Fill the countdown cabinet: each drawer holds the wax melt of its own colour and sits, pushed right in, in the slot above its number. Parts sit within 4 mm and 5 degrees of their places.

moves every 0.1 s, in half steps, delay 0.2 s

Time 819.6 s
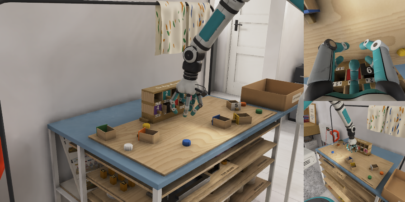C518 R536611559491599509407488536048t500465647i533489647m524533647r512483593l461487647e594473508

R493498509
R490498511
R490498511
R490498511
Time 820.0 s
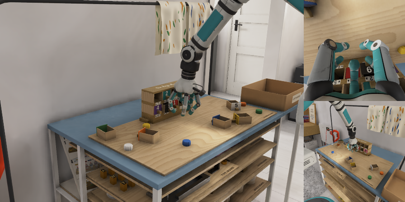C518 R534610561491599510407488535048t500465647i533489647m524533646r512483593l461487647e593474508

R490498511
R493500509
R495498507
Rm500501501
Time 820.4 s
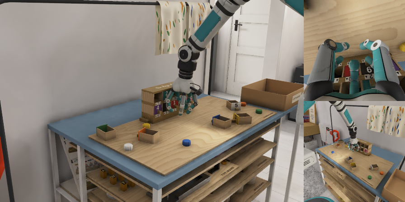C518 R531610563491599510407488535048t500465647i533489647m524533646r512483593l461487647e592476510

hold
Rm499504502
Rm498506501
R504498499m497507501
R512490487m497508500
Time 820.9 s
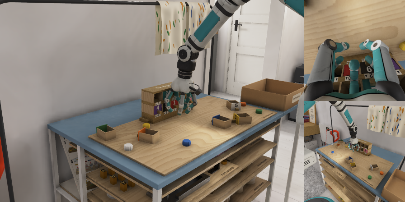C518 R531610564491599510407488535048t500465647i533489647m525532647r512483593l461487647e591477510

R516482472m497508499
R497480447m500501499
R469486427498502498500m502496499
R443492414497504496500m503494500
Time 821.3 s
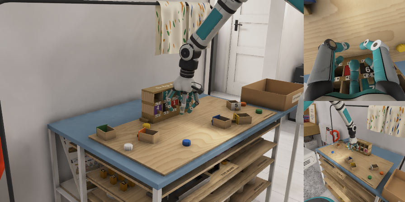C518 R533608560490599510407488535051t500465647i533489647m521539647r512483593l461487647e593474508

R429498410495504495500
R425498409494504497500
R427498409494504497500
R428496407496504497500
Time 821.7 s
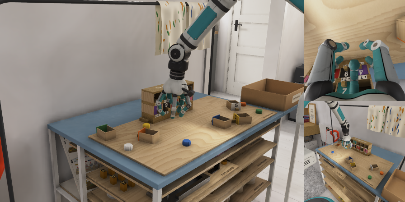C518 R518607538494600507408492538049t500465647i533489647m524534647r512483593l461487647e585473497

R426498407496504497500
R425498409494504497500
R427498409494504497500
R427498411494504497500
